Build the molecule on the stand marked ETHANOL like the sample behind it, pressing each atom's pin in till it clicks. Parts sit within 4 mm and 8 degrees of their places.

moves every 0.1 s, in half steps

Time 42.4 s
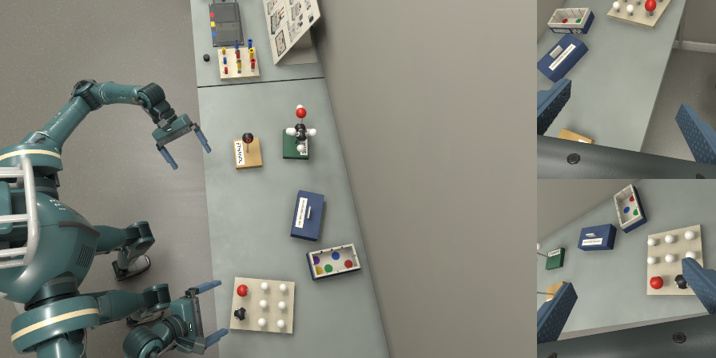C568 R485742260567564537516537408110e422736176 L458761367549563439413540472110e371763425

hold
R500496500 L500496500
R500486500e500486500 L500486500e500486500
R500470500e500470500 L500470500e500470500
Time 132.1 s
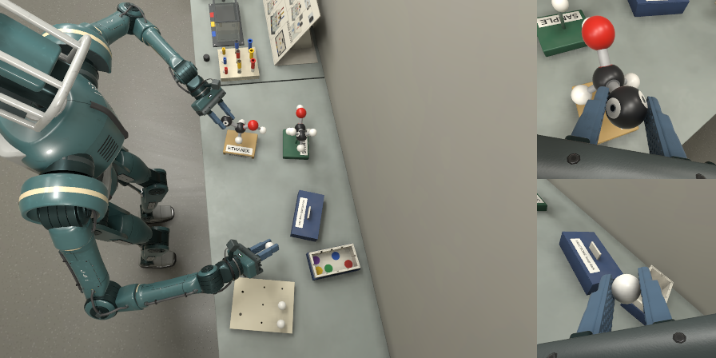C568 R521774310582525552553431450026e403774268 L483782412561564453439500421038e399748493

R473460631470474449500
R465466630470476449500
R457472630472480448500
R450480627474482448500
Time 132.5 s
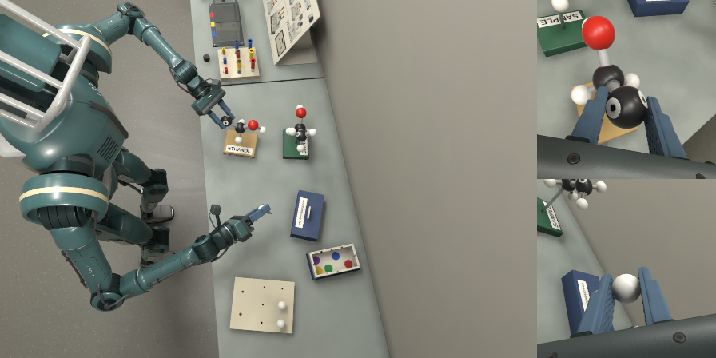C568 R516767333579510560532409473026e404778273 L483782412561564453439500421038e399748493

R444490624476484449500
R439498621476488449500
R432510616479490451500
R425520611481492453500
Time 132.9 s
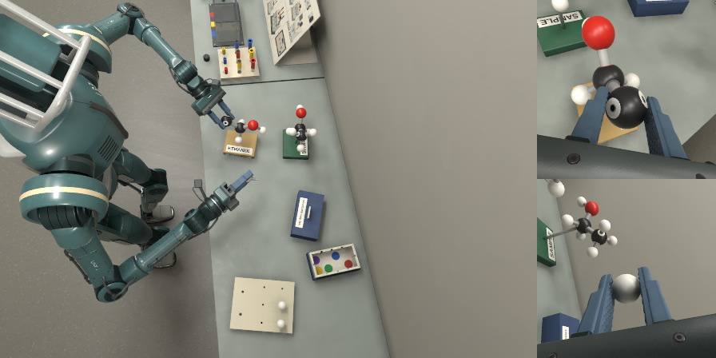C568 R502766362573491568494400493026e403781279 L483782412561564453439500421038e399748493

R421532604484494456500
R418540598487494460500
R415548591487496462500
R414556585489498461500
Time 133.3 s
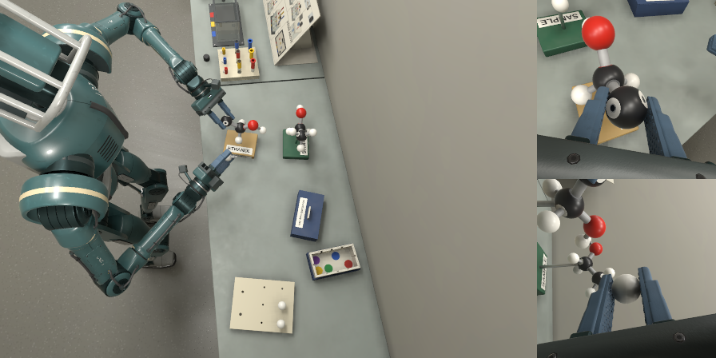C568 R485774383566477572465406502026e403783284 L483782412561564453439500421038e399748493

R416558576492498465500
R424554565493498471500
R442542547494500479500
R463528529497500486500
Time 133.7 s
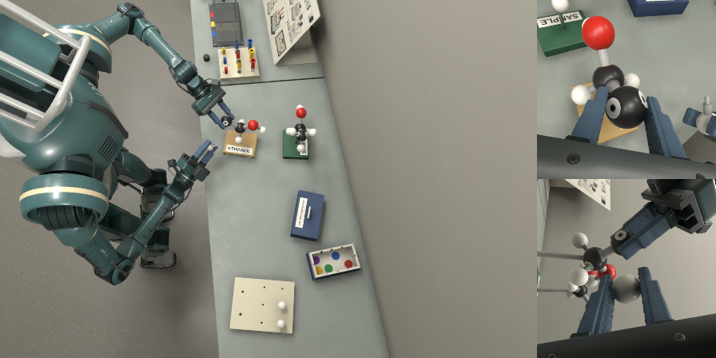C568 R470785396559468574446416507026e402786292 L483782412561564453439500421038e399748493

R481516516499500492500
R493508505
hold
hold
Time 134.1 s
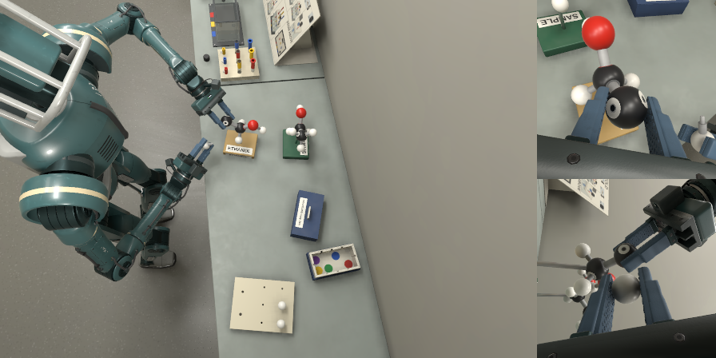C568 R467787398558466574443418507026e401787293 L483782412561564453439500421038e399748493

hold
hold
Re511496494
Re521494490
R501500508500500500490
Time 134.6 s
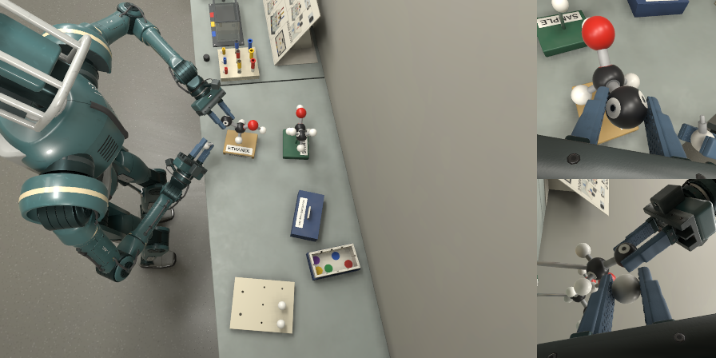C568 R467787398558466574443418507026e403786293 L483782412561564453439500421038e399748493

R502500522
R504500542
R507500560500500502500
R510500567
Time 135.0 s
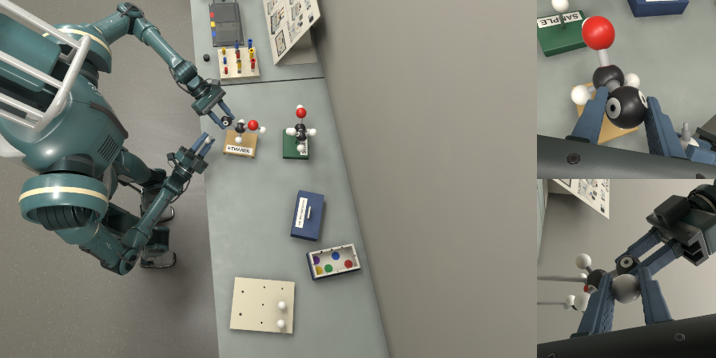C568 R468787406559466574443418507025e405787300 L483782412561564453439500421038e399748493

R512498565499500504500
R513496550
R514494530
R513494516
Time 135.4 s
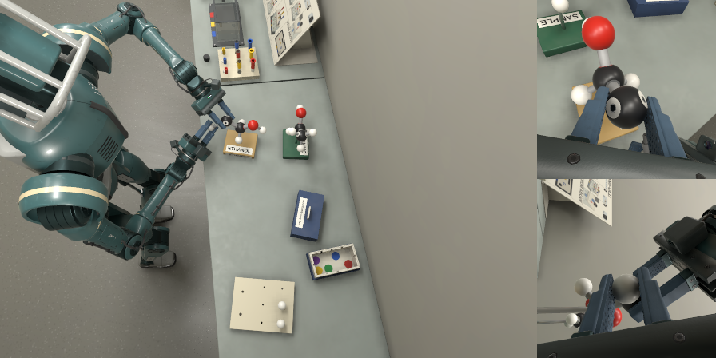C568 R471787416559467574445417508024e407788310 L483782412561564453439500421038e399748493

R512494508
R511494506
R512494508
R511494506
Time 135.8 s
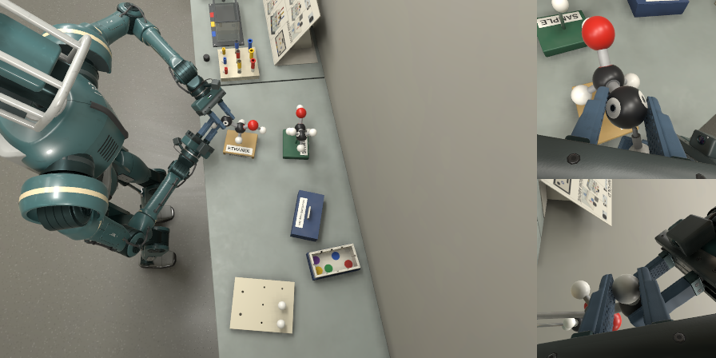C568 R474785418559467574445417508024e409788312 L483782412561564453439500421038e399748493

R513492502
hold
R506494499
hold
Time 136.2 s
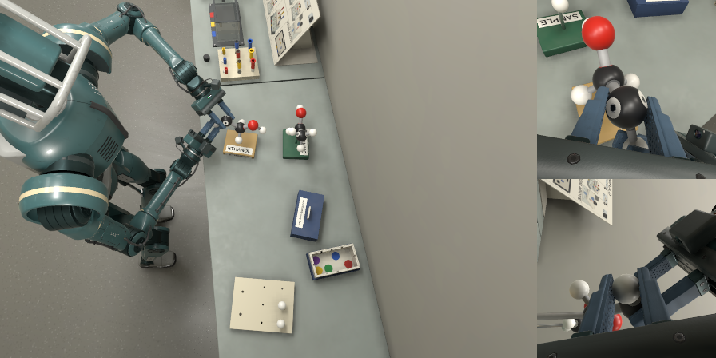C568 R475785418559468574445417508024e410788312 L483782412561564453439500421038e399748493

hold
hold
R506494499 L494504499
R512488498 L490510500
R518486497 L484516501500500502500
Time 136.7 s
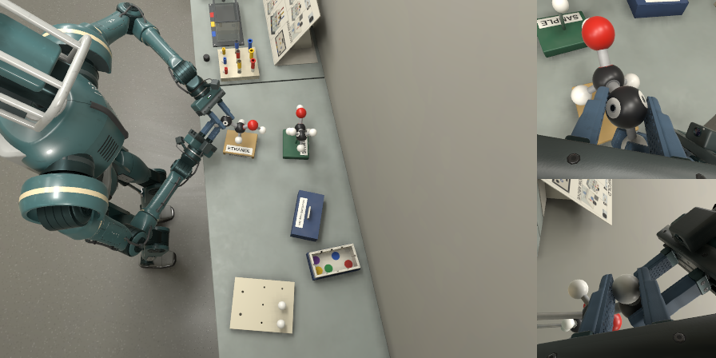C568 R476784418559468574445417508024e410788312 L483782412562563453439500421038e398748493

R524480498 L480520502
R530476497 L476524502
R534474496 L472528503
R535474493
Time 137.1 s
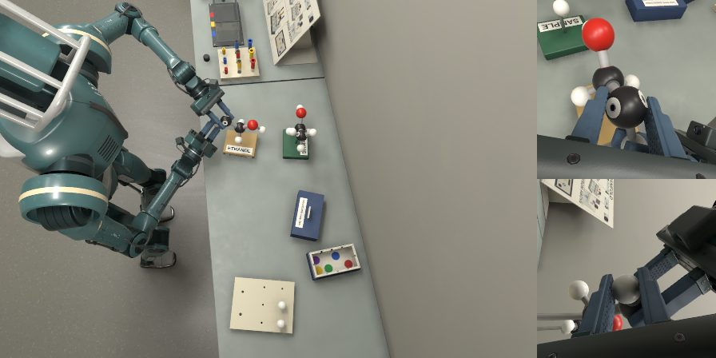C568 R476784419558470576445417508024e411787311 L483782412563561452439501421038e397748493

hold
R535474493506508497500
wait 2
R530478495 L478524502
R522484496 L484518501
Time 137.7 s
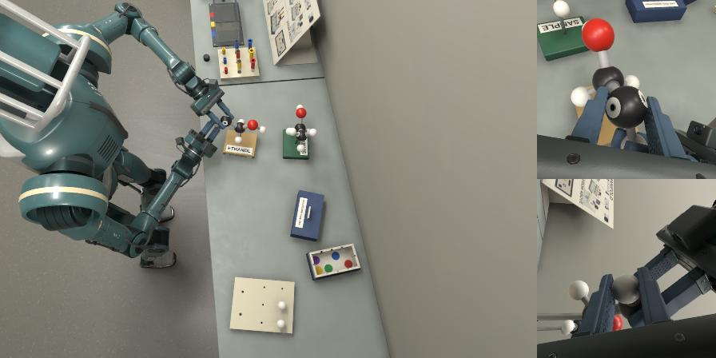C568 R476784419558470576445417508024e411787311 L483782412564561452439501420037e397748493

R511490496 L490512502
R504496497 L494506501
R500498498 L498504500
R496500499
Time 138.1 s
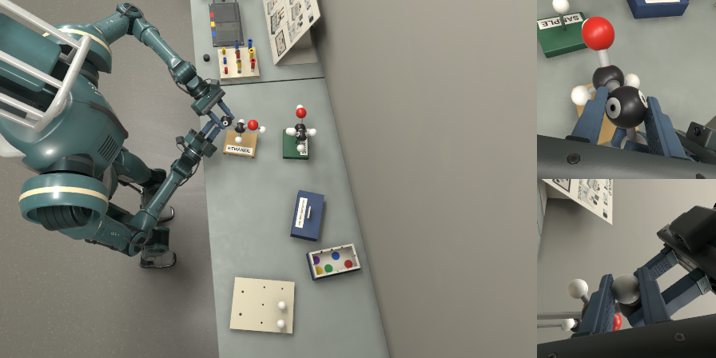C568 R476784418560468574445417508024e410788312 L483782412562563453439501421038e398748493

L500502500
hold
hold
R498502500
R500502502502500498516
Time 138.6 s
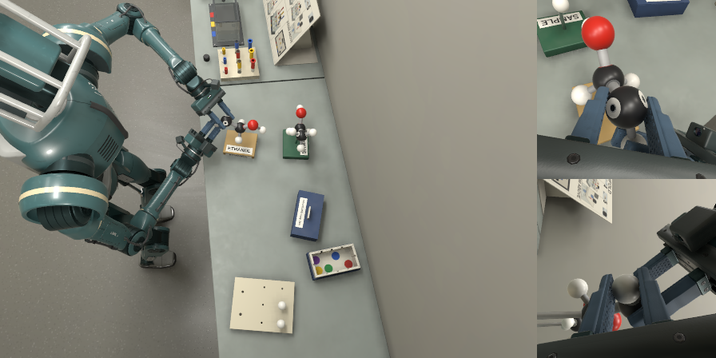C568 R476784418560468573445417508024e409788312 L483782412561564454439501421038e399748493

hold
hold
hold
hold
hold
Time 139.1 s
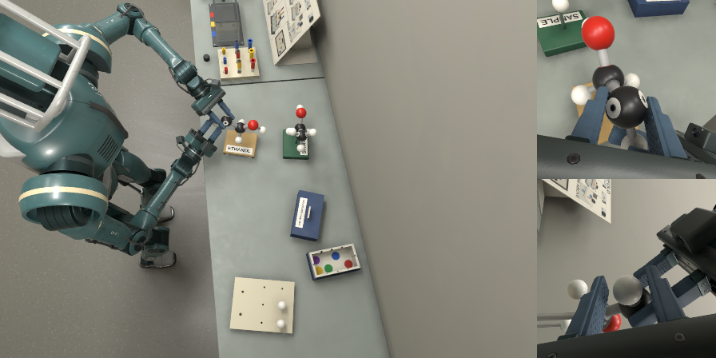C568 R476784419560467573445417508040e410788313 L483782412561564454439500421038e399748493

R495504493
R489506486
R479512473498500500500
R475514462498500498500
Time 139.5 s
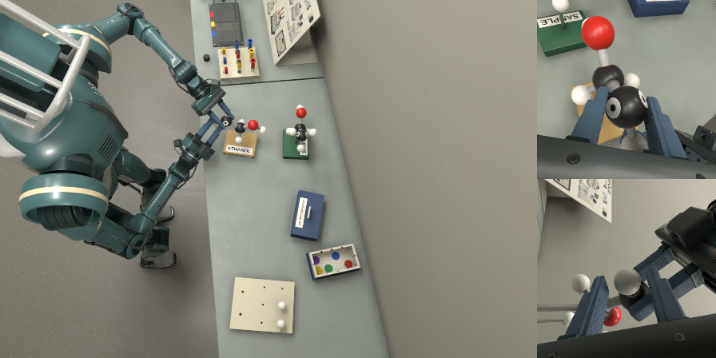C568 R473786415560468573445417508040e408788310 L483782412561564454439500421038e399748493

R478514449489504494500
R490508443479510488500e474498446 L498500500500504502500
R509502437468514479500e468496449 L498500502500510502500
R527494434458518473500e463496456 L499498506500520500500
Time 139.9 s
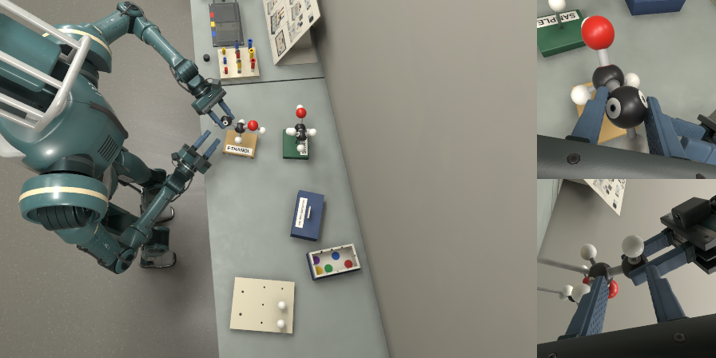C568 R473787403562474574437427527040e402788299 L483782412559565451436500423038e399747493

R538488432449520469500e461494464 L502498510500532500500
R542486429445520467500 L505498515500544500500
R544486429445518467500 L507498517500552500500
R544486427446518469500 L507498517500554500500
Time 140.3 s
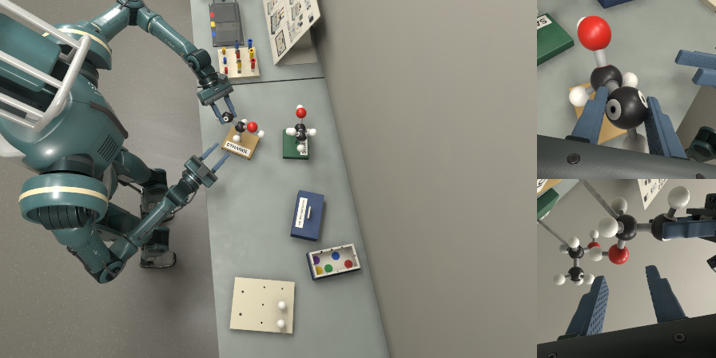C568 R481784388568487573430459558040e395786292 L484782416540565435415499447038e401740496

R543486425446516469500 L509496515500558498500
R542486421443514468500 L509496515500560498500
R542488419441512468500 L511496514500560498500
R543490415441510468500 L512496512500560498500
